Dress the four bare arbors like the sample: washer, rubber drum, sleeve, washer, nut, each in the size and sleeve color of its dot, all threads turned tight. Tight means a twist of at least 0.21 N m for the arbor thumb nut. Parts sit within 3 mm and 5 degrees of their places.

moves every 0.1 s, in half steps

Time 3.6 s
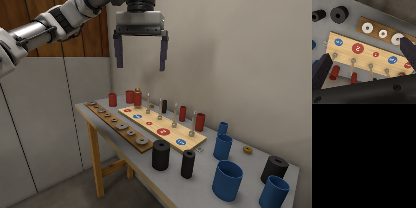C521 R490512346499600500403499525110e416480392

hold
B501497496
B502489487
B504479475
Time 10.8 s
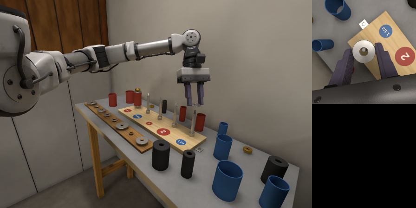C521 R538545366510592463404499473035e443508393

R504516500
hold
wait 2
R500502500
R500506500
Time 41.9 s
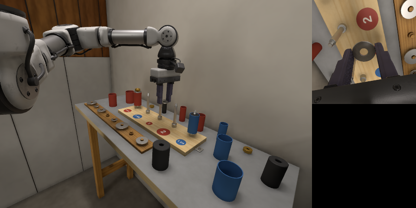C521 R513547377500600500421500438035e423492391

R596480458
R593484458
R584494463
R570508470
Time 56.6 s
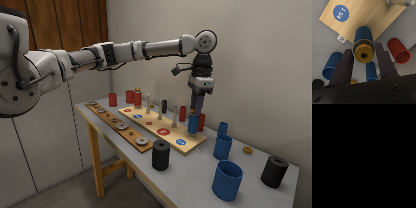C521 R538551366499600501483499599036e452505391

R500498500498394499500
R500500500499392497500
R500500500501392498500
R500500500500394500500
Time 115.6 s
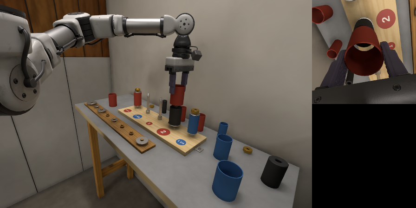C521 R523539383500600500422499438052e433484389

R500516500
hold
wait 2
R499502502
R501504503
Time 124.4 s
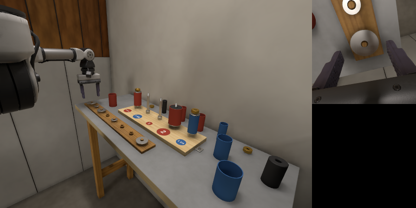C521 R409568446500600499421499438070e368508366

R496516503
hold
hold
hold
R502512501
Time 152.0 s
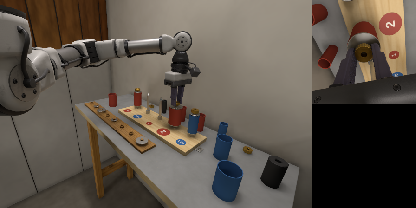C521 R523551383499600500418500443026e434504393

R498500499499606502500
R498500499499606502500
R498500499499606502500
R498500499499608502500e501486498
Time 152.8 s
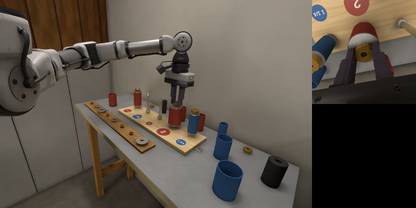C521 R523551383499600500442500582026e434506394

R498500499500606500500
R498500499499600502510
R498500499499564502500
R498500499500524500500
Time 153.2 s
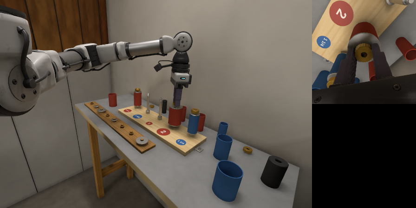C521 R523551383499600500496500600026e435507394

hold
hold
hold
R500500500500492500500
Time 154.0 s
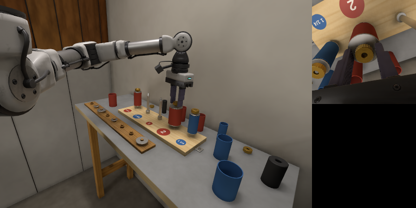C521 R523551383499600500441499580036e434506394

R499500502500392500500
R500500500500392500500
R500500500500394500500
R500500500500394500500
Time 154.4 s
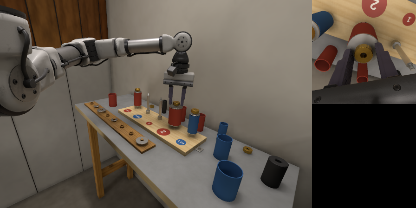C521 R523551383499600500401499515036e434503393

R500500500500394500500
R500500500500394500500
R500500500500392500500
R500500500500392500500
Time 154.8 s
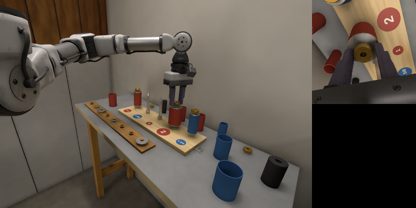C521 R523551383499600500420499440036e433499393

R500500500500394500500
R500500500500394500500
R501500498500394500500
R500500500502394501500e499486497
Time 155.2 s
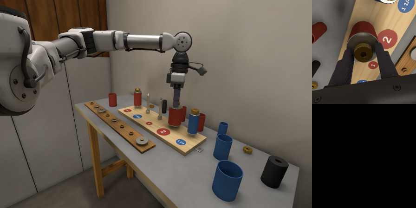C521 R523551383499600500485499401036e433494392

R500500500503394499500
R500500500501394498500
R500500500500392500500
R500500500500392500500
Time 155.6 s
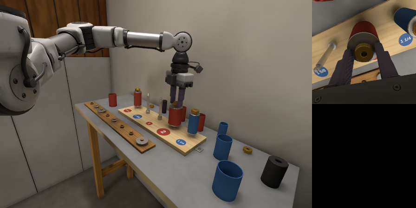C521 R523551383499600500560501420036e433490391

R500500500500394500500
R500500500500394500500
R500498500500394500500e501480494
R501500498500394500500e500500500
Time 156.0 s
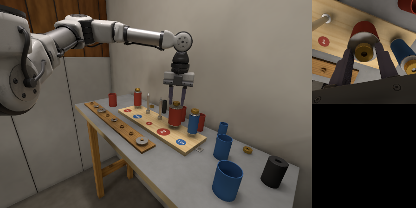C521 R523551383499600500599501485036e433485389

R500500500500394500500e500502500
R500500500502392501500
R500500500502392501500e502502501
R500500500500400500500
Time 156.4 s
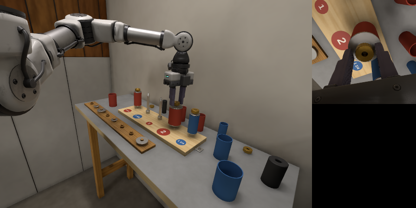C521 R523551383499600501586501552036e433485389

R499502502500438500500e499506502
R499498502500476500500
R501498498
R500500500500500500486
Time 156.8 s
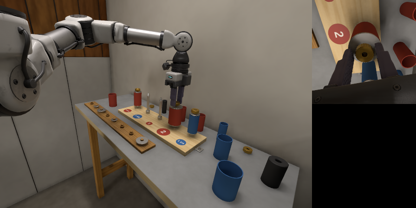C521 R523551383499600500568501574036e433485389

hold
hold
hold
hold
hold
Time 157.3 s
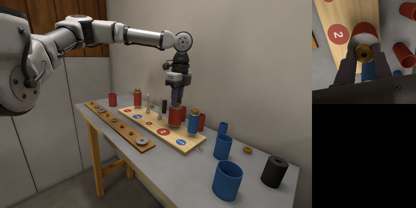C521 R523551383499600500568501574026e433485389

R498500499500544500500
R498500499500588500500
R498500499500606500500
R498500499500608500500
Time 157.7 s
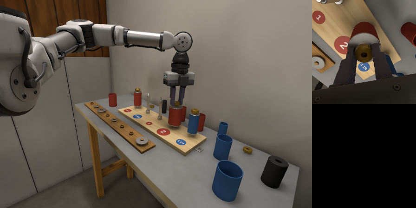C521 R523551383499600500597501523026e433489390

R498500499500608500500
R498500499499608502500
R498500499499608502500
R498500499500610500500
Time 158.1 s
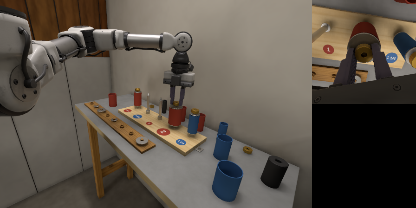C521 R523551383499600501585501447026e433493391

R498500499500608500500e504528506
R498500499499608502500
R498500499499608502500
R498500499499606502500
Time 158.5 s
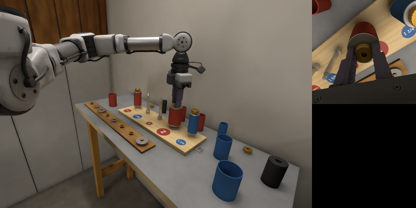C521 R523551383500600500522500402026e433498393

R498500499499606502500
R498500499499606502500
R498500499500608500500
R498500499500608500500
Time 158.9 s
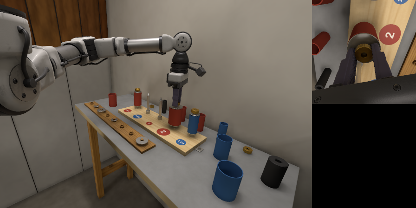C521 R523551383500600500447500416026e433501393

R498500499499606502500e505522503
R498500499499606502500
R498500499499606502500
R497500501499608502500
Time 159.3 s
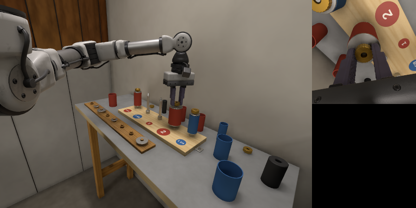C521 R523551383500600500403500478026e434505394

R497500501499608502500
R498500499499606502500
R498500499499606502500e496480498
R498500499499606502500
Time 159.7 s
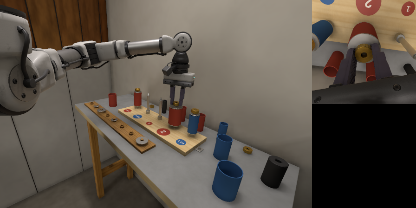C521 R523551383499600500415500553026e434505394

R497500501499606502500
R498500499500608500500
R498500499500608500500
R498500499500600500510
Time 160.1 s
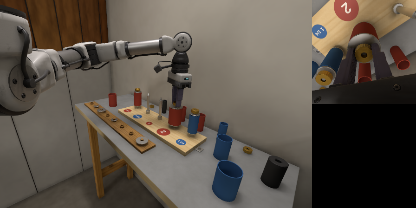C521 R523551383499600500468500595026e434506394

R498500499499562502500
R498500499499524502500
hold
hold
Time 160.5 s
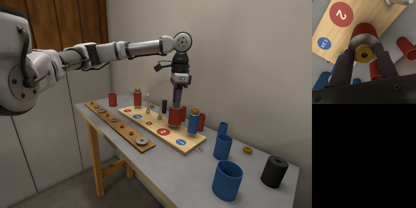C521 R523551383499600500497500600036e435507394

hold
R500502500500492500500
R500500500500456500500
R500500500500416500500
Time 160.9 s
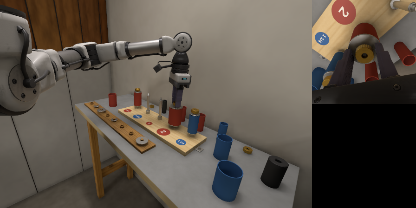C521 R523551383499600499475500597036e434506394

R500500500500396500500
R502500501502394501500
R502500501502394501500
R500500500500394500500
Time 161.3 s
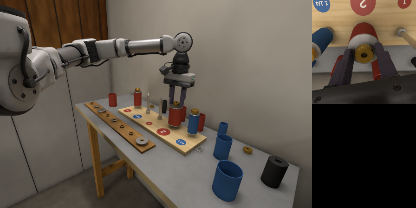C521 R523551383498600500414499551036e434503393

R498500499501394498500
R500498500501392498500e498494499
R500500500500392500500
R500500500500394500500
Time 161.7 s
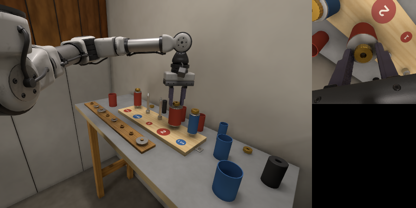C521 R523551383499600500401499485036e433501393

R500500500500394500500
R500500500500394500500
R500500500500394500500
R500500500500394500500
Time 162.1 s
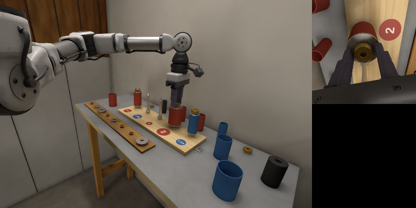C521 R523551383499600500449499414036e433497392

R500500500500394500500
R500500500500392500500
R502498501503392499500
R500500500502394501500
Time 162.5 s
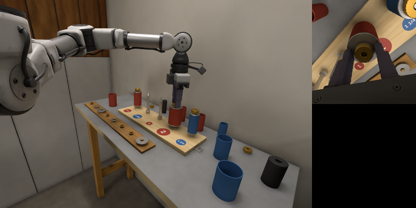C521 R523551383499600500525501403036e433492391

R501500498500394500500
R500500500500394500500
R500500500500394500500
R500500500501394498500
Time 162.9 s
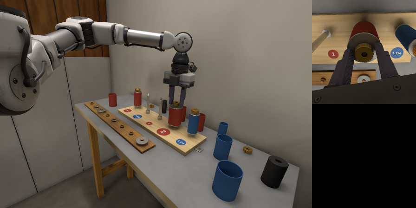C521 R523551383499600500586501449036e433487390

R500500500501392498500e499494497
R500500500500392500500e501508503
R500500500500394500500
R500500500500394500500e503498499
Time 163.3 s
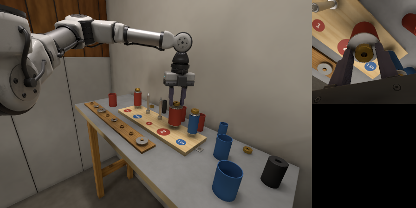C521 R523551383499600500597501525036e433485389

R498500499500394500500e501508503
R500500500500400500500
R500500500500436500500
hold
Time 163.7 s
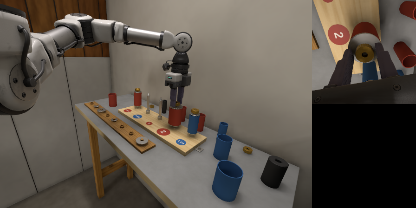C521 R523551383499600500568501573036e433484389

hold
R500500500500500500486
R500500500
hold
hold
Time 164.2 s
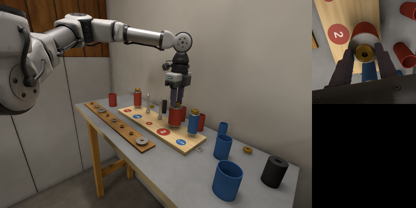C521 R523551383499600500568500574028e433484389

hold
hold
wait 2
R498500499499544502500
R498500499499588502500
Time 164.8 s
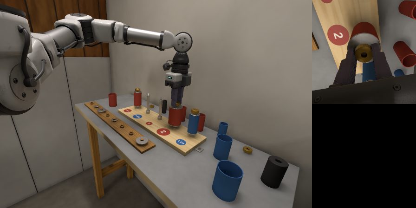C521 R523551383499600500576500565026e433485389

R498500499499606502500e500532509
R498500499500606500500
R498500499500606500500
R498500499499606502500
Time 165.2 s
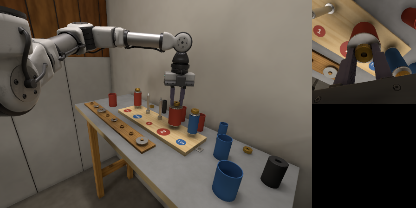C521 R523551383499600500600501493026e433491391

R498500499499608502500
R498500499500608500500
R498500499500606500500
R498500499499606502500
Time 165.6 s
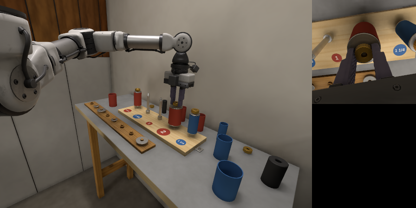C521 R523551383500600500566501425026e433495392

R498500499499606502500
R498500499499606502500e502526505
R498500499500608500500
R498500499500608500500
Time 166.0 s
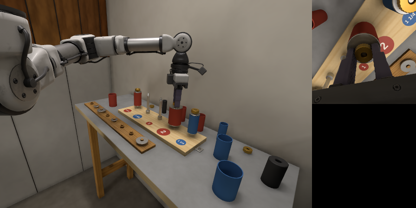C521 R523551383500600500493500400026e433500393

R498500499499606502500
R498500499499606502500
R498500499499606502500
R498500499499608502500
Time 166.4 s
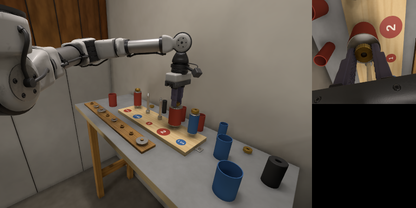C521 R523551383500600500425500434026e434503393

R498500499499608502500
R498500499499602502500
R498500499499578502500
R498500499499552502500e502512501
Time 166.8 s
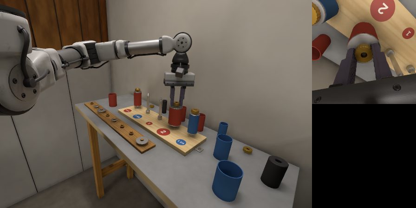C521 R523551383499600500400499498026e434505394

R498500499499538502500
R498500499499534502500
R498500499500534500500
R498500499500540500500
